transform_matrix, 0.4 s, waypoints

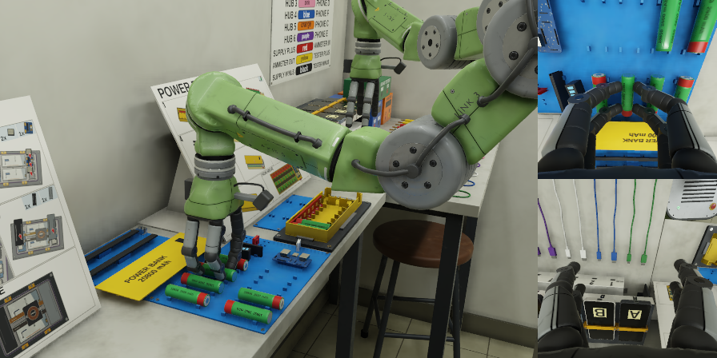R 327 -514 144, 0 0 -100, 0 100 0, 126, tips 18 -74 147, 18 74 147, -18 74 147, -18 -75 146. L 443 107 18, 0 0 -100, 10 99 0, 12, tips 19 14 147, 18 -14 146, -18 -14 146, -18 14 146. Base. Camera 127 829 420, 29 -90 -31, -95 -31 3
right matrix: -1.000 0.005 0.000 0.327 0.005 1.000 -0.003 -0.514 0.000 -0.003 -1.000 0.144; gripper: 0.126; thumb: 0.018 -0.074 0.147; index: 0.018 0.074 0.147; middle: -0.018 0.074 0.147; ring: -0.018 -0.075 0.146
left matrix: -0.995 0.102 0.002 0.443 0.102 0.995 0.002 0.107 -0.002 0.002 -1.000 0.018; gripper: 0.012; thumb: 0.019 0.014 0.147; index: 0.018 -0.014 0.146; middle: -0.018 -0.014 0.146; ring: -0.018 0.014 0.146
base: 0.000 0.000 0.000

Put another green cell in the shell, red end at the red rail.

right ring: -0.018 -0.074 0.146
left matrix: -0.995 0.103 0.001 0.441 0.103 0.995 0.001 0.104 -0.001 0.001 -1.000 0.033; gripper: 0.000; thumb: 0.018 0.003 0.142; index: 0.018 0.002 0.140; middle: -0.018 -0.001 0.140; ring: -0.018 -0.002 0.140
